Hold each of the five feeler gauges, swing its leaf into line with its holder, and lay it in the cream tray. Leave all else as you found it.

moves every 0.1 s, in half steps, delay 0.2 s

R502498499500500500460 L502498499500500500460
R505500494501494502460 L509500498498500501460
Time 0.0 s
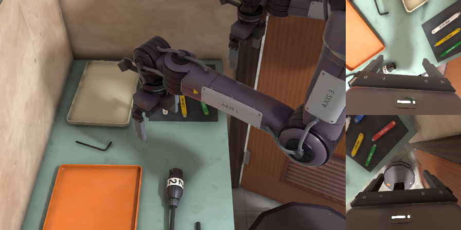C547 R548693486500600500564500576110e632641452 L486694424500600500565500576110e558640368

R510500487504484505460 L520502500498502501460
R519502476507470510500 L534504499497506502500
R525502464508456514460 L552506499495510506460
R531502454508448517460 L566508498493514508460
R531504452506442521460 L577506500495520506468
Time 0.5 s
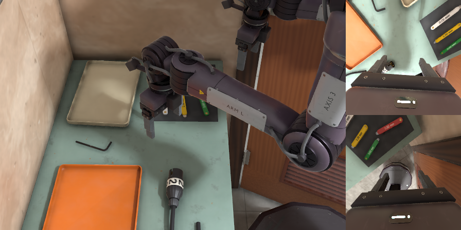C547 R550694482495600503550500586074e637641451 L491695424499600498567503574083e559641365

R529504456506444521460 L579506498495524506500
R526504461503452518462 L574504499495524506500
R520502470501462514500 L558502501495520504500
R513502478500474510500 L543502500498516501500
R508502487499484506500 L527500500500510500500
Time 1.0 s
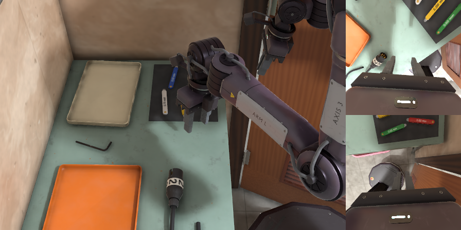C547 R558695470476597501503500600002e654637440 L511696424491599493580511559044e562639350

R505500494500492503500 L514498499500504500500
L507498500500502500500
R503500498
hold
hold
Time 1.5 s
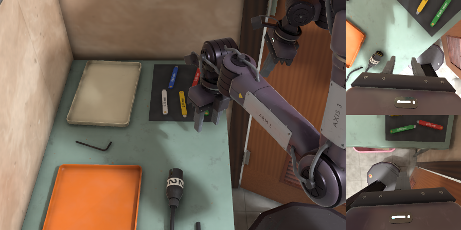C547 R559695468472596498492500600000e657636434 L516696424490599493583512554044e561638346

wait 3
R503498500
L503498498
R503498498
hold
hold
B500500499
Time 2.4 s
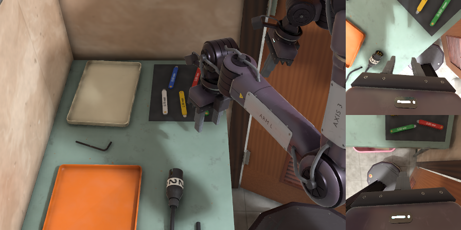C547 R559695468472596498493500600000e657636434 L517696423490599494583512554044e562638346

B502502490
B505506475
B508509458
B511511446
B513513437
B514514433
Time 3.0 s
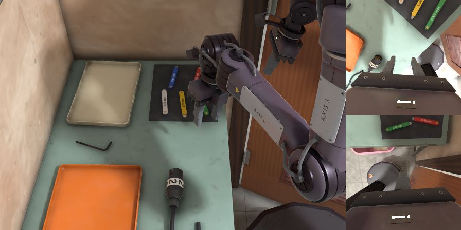C547 R562695471472596500500500600000e657636431 L516696430489599494587512548044e555638349

B513514433
B512513438
B510511447
B508508460
B505505476
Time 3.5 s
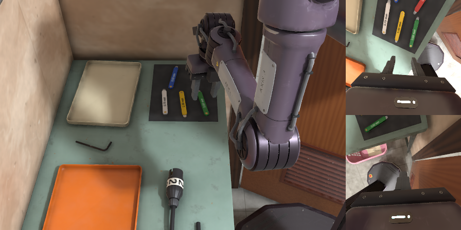C547 R571695481473596507524500597000e654636418 L516696452488599497596512525044e535638364

hold
hold
hold
hold
hold
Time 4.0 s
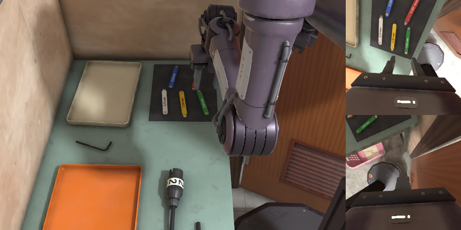C547 R575695483474596509532500595000e652635415 L518696459488599498598512517044e530638370

hold
R501502498 L501502498
R501512498e500514500 L501512498e500514500
R502528497e498532499 L502528497e500532500
R501540498e497542501 L501540498e499542502
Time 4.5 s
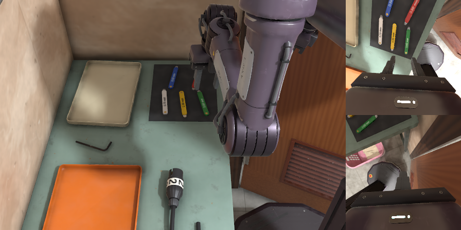C547 R575695483474596509532500595000e652636415 L518697459488599498598512517044e530638370

R500544500e499542502 L501544498e499542502
R500542500e499542502 L500542500e501540503
R501532498e498540499 L501532498e502540501
R501516498e498524499 L503516499e502524501
hold
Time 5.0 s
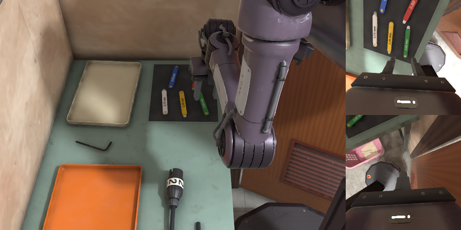C547 R575706483474596509532500595000e652646415 L518707459488599498598512517044e530648370

L501498498
hold
hold
L501508498500500500484
L501518498
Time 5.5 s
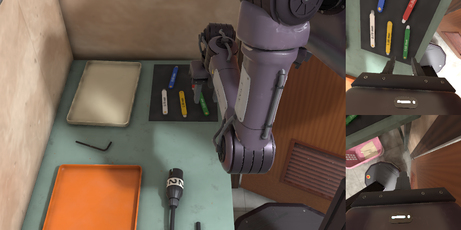C547 R575708483474596509532500595000e652649415 L518709459488599498598512517044e530651370

L499524497
L499526497
L501522498
L501518498
L501516498
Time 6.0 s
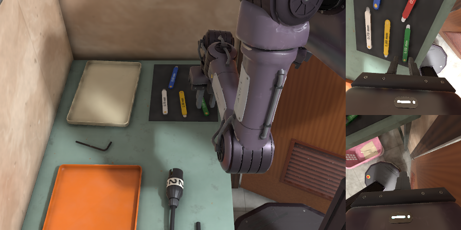C547 R575708483474596509532500595000e652649415 L518715459488599498598512517028e529651370

L501514498
L503514499
L503514499
L500508500
hold
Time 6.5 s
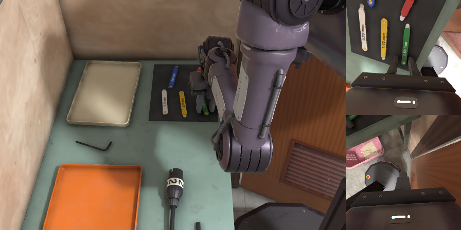C547 R575708483474596509532500595000e652649415 L518720459488599498598512517028e529651370

hold
hold
hold
L500504500499500502496
hold
L498504499502500501496
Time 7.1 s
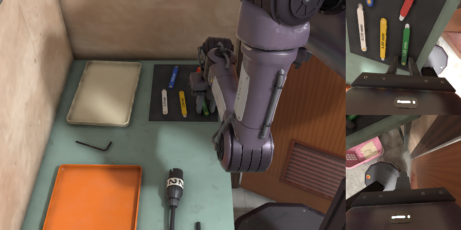C547 R575708483474596509532500595000e652649415 L518720459488599498598512517028e529651371

L497504498502498501496
hold
L497504498499500502496
hold
L498504499499500502496
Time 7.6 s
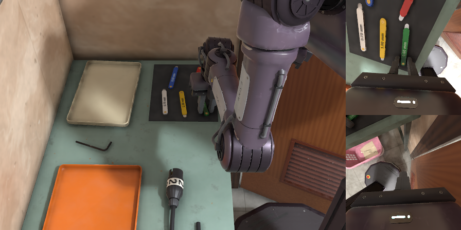C547 R575708483474596509532500595000e652649415 L519720459488599498598512517017e529651371

hold
L497504498502500501496
hold
L497504498499498502496
hold
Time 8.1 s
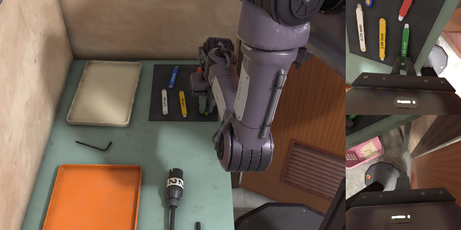C547 R575708483474596509532500595000e652649415 L519720459488599498598512517014e529651371

hold
R497498494 L497494498
R492498486501500503500 L497484498502496501500
R485498475501500505500 L497474501502484501500
R479498465503498506500 L497468501500466500500
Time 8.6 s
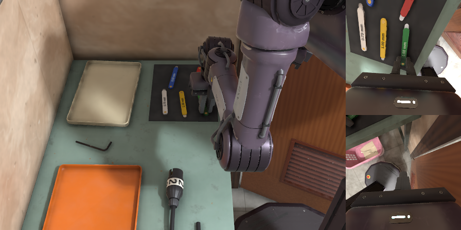C547 R574708483474596509532500595000e652649415 L518719459488599497598512518013e529652371

R475498460503498506500 L498470503500444500500
R471498458502498508500 L494476506500426500500
R470498457502498508500 L493484508500418500500
R471498455502500508500 L491490507500412500500
R471498455503500511500 L491496507500410500500
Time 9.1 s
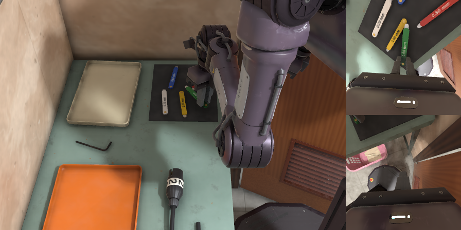C547 R567707473468594511530500595000e660647418 L517712460490599492578512562013e530652374

R469498454503498511500 L491498507500412500500
R469498454502498508500 L493498508500412500500
R471498455502498508500 L491498507502412501500
R472498453502498508500 L491500507500412500500
R472498453504498509500 L491498507500412500500
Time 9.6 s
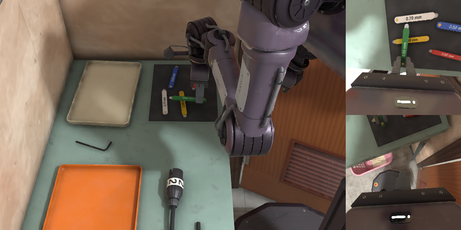C547 R559707461460591512530500595000e665647424 L514712462500599488505512599013e532653381

R471498455504498509500 L491498507499412502500
R471496455502498508500 L493500505499412502500
R471496455502500508500 L491500507502412501500
R469498454502500508500 L493498508502412501500
R458500457502498508500 L491498507500412500500
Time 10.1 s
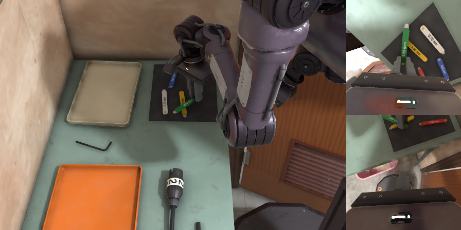C547 R550707449453587514528500596000e665648428 L512712464509599492428512569013e534654387

R448504463502498508500 L491498507500412500500
R437508473502498508500 L491498507499412502500
R430510485501500505500 L493500508499414502500
R426512496500500504500 L494500506500422500500e523498516
R425514505 L494498506500434500500e523498509
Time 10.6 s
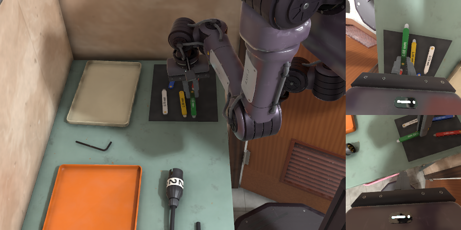C547 R536708440446583515527500596000e655651427 L509712467512599501401512491013e537653392

R438512510 L496498502499454502500e517500503
R454508510 L499498502499470502500
R475504506 L500498500500482500500
R489502503 L502498501500490500500
R499500502502500501500 L503498499
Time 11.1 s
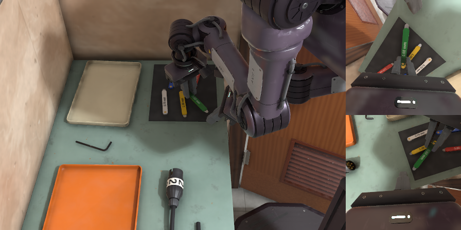C547 R519712442445582515527500596000e638653427 L508712468510599506416511446013e542653395

hold
hold
hold
R496504511
R493508524
R499504522
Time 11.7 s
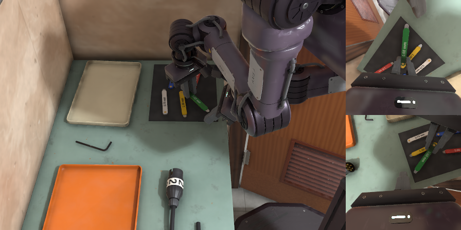C547 R518712442445582516527500596000e637653427 L508712468509599506418511444013e542653395

R508500514
R521498512
R529498514 L503498499502502501500
R531500518 L501498498500512500500
R527500521 L499500497500526500500
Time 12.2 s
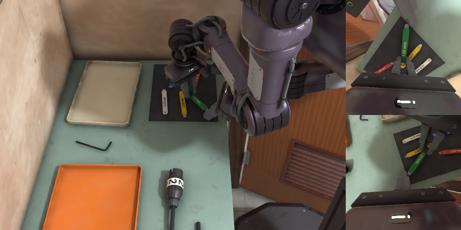C547 R519713447445582516527500596000e637653428 L508712468510599506418511444013e542653395

R517502522 L496500495500554500500
R508502521 L493498496500582500500
R507502523 L490498497500602500500
R509502524 L489498498501612498500
R512500523 L490498501501616498500
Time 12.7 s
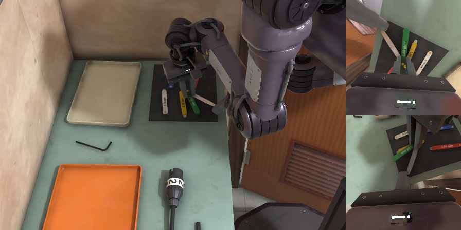C547 R525714453445582516527500596000e642653429 L507712468511599502403511481013e539653393

R514498524 L491498504500616500500
R515498522 L494498506500610500500
R512500523 L496498507500602500500
R508500518 L496498507502590501500
R507500516 L499498506500578500500
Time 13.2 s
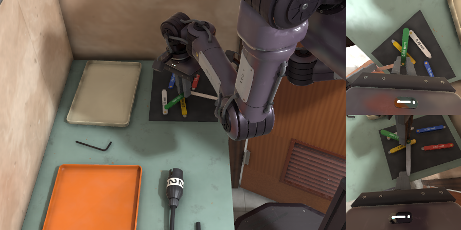C547 R527714460445582516527500596000e644653430 L504712469508599490437512577013e533653392

R505498512 L500498504500562500500
R504498509 L500498504500546500500
R503498506 L502498501501530498500
L502498501500518500500
L502500501500508500500
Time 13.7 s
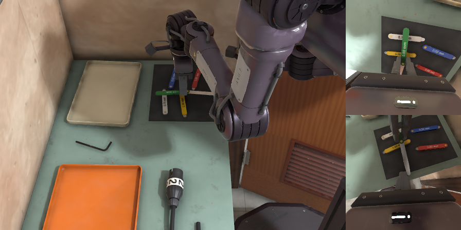C547 R529714464445582516527500596000e645653430 L503712471500599488500512599013e531653392

L502500501500504500500
L503498499
hold
hold
hold
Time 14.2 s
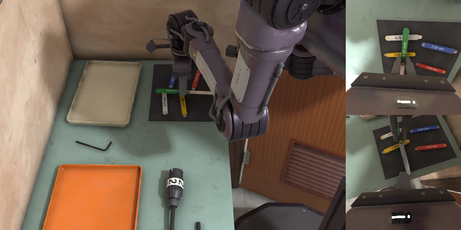C547 R529714464445582516527500596000e645653430 L503712471499599488509512599013e531653392

R522488490 L498498499502502501500
R541476473 L491498499500508500500
R538470439500494500500 L470498503500522500500
R519470409500490500500 L442498508499538502500
R496480396500488500500 L413498514499554502500
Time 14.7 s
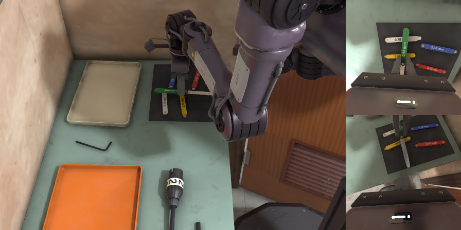C547 R534711460445582515527500596000e650652429 L501712471499599488514512598013e530653392

R481488394500488500500 L393498516497566501500
R474494402500488500500 L384498516499572502500
R475496416500490500500 L386498517499572502500
R483498442500494500500 L389498516499572502500
R492498465500496500500 L388496518501572503500
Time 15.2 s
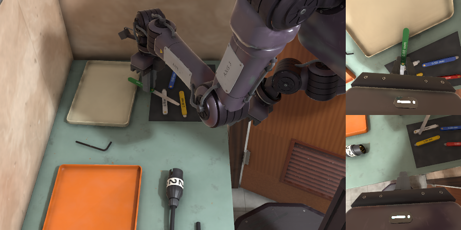C547 R531707433443582509516500599000e652651426 L474712475491599489565514574013e522651400

R497498485 L388496518500572504500
L390496517500570504500
R503500499 L403498515501562503500
L419502513501554503500
L444512509501540503500
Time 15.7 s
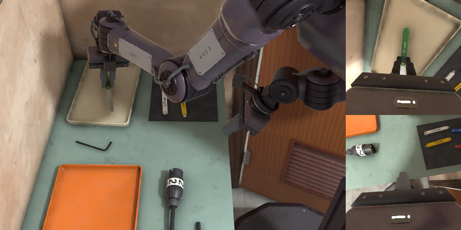C547 R529706426443582508513500599000e648652425 L443712481485599497597516517013e504642409

L463520504502526501500
L483524502502514501500
L493520500
L501514498
L504506498499500502510
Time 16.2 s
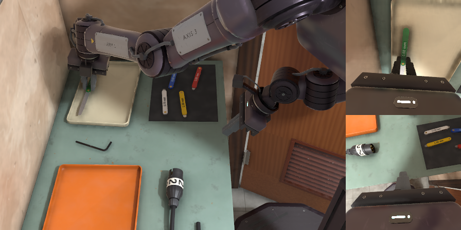C547 R529707426443582508513500599000e649652425 L431718483484599502598516489013e493631417

L504500498499500502506
hold
hold
hold
L503498499
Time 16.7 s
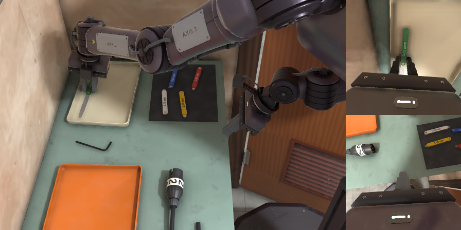C547 R529706426443582508513500599000e649652425 L431719483483599502598517489020e492630418

hold
hold
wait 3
L505496499
hold
hold
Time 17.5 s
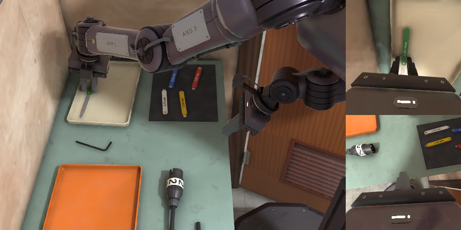C547 R529707426443582508513500599000e648652425 L431719483483599502598517489019e492629418

L504496498
hold
L504494498
L503478499
L508466498500500500509
L529468489501498498500
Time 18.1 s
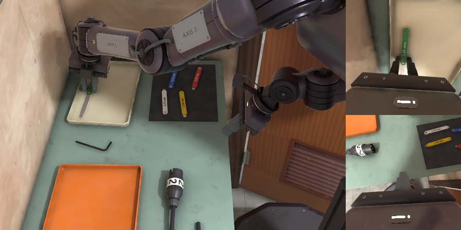C547 R529706426443582507513500599000e649652425 L431719483483599502598517489019e493630418

L556476479501496498500
L585484469499494497500
L606488462499492497500
L612494459499492497500
L615498458499492497500
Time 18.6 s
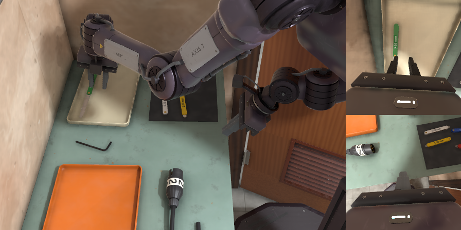C547 R529707426443582507513500599000e649652425 L442712479484599502598516492028e500640407

L614500460499490497500
L613502462499490497500
L604502466499492497500
L590500469499494497500
L567502477499496497500
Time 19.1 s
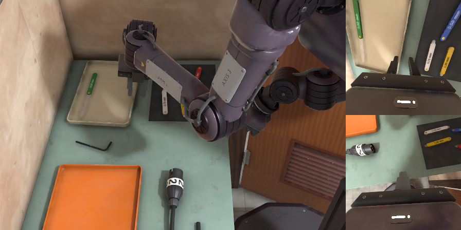C547 R529706426443582507513500599000e648652425 L472711468486599500599514501028e520651390

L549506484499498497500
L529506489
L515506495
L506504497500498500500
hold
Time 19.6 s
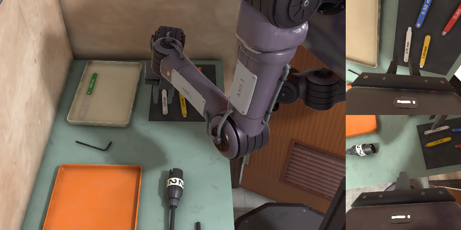C547 R529706426443582507513500599000e648652425 L488712462487599500599513504028e529653381

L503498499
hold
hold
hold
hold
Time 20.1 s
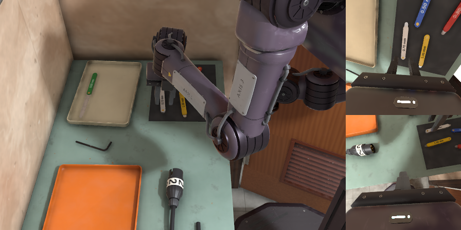C547 R529706426443582508513500599000e648652425 L489713462488599500599512505028e529653381

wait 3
L491506511
L482516522500498500500
L479516525
L483514520
L491514511
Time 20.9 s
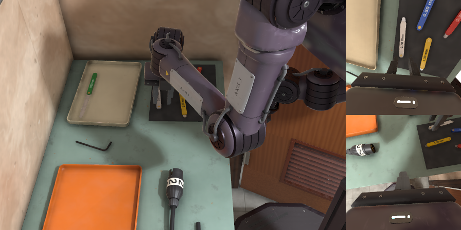C547 R529706426443582508513500599000e648652425 L486715464488599499599512505028e526653383

L499514502
L503512499
L503512499
hold
L503504499500498500496
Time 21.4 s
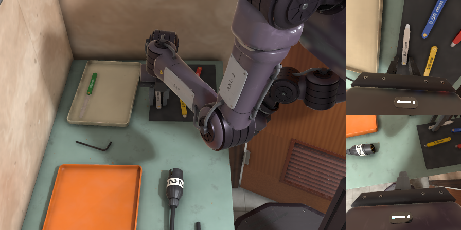C547 R529706426443582508513500599000e648652425 L484719467488599499599512506028e522652386

hold
L503504499500500500496
hold
L498502499499500502496
hold
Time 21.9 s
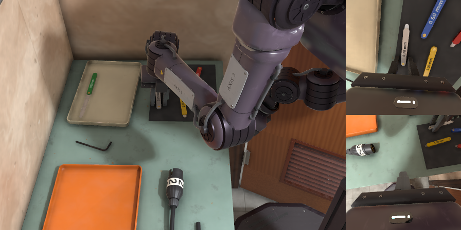C547 R529706426443582508513500599000e648652425 L484720467488599499599512506024e522652386

L498502499501500503496
hold
L498502499500500500496
hold
L498502499502498501496
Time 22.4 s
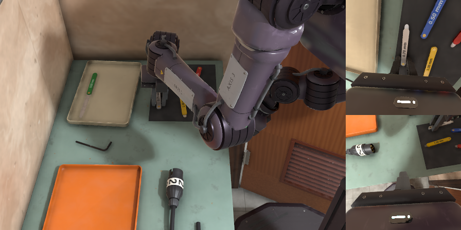C547 R529706426443582508513500599000e648652425 L484720467488599499599512506018e522652386

L498502499501498503500
L498502499499500502496
hold
hold
L498492499
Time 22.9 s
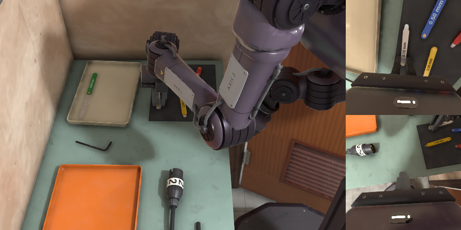C547 R529706426443582508513500599000e648652425 L484720467488599499599512506013e522652387

L499484497501496503500
R500498500 L505474496502482501505
R501498498 L511468493500462500500
R501498498 L518470490500440500500
R498500499 L520476489500422500500
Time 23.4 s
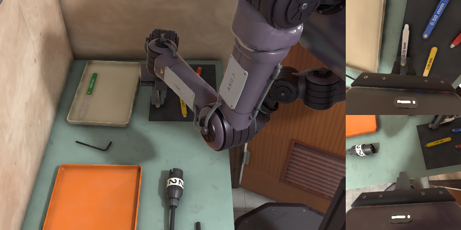C547 R528707427443582507513500599000e648652425 L484717467488599499599512512013e524652386

R497500501 L521484487500410500500
R497500501 L521492487500406500500
R497498501 L521496487500406500500
R498498499 L524498486500406500500
R498498499 L524498486500404500500
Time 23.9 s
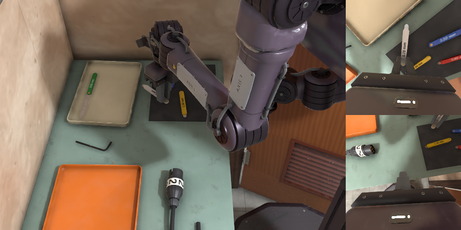C547 R528707427443582508513500599000e647652425 L489712464492599491564512576013e529653386

R498498499 L522498485500404500500
R497500501 L522498485500406500500
L521498487500406500500
R498498499 L521498487500404500500
R498498499 L522500485499406502500
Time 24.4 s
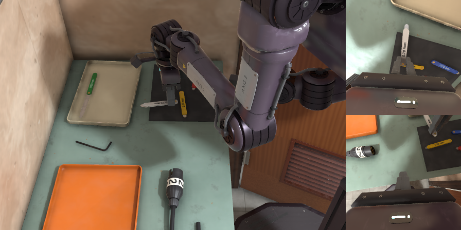C547 R526707427443582507513500599000e646652425 L494712460503599488480512597013e533653386

R498500499 L524500486499406502500e527502490
L521498487500406500500e529500489
R497502501 L522498485500404500500
R495504501 L524498486500404500500
R493508500 L522500485500406500500
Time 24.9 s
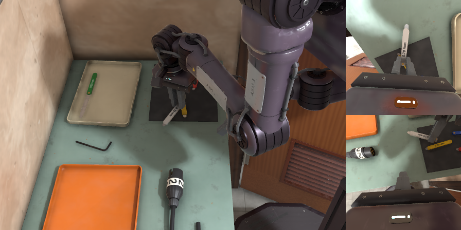C547 R525707427443582508513500599000e645652425 L500712456511599495411512543013e540654384

R491510499 L521498487499408502500
R490514501 L519498488499416502500
R490516501 L515500490500430500500
R493514500 L513500494500450500500
R493510500 L510498494499466502500
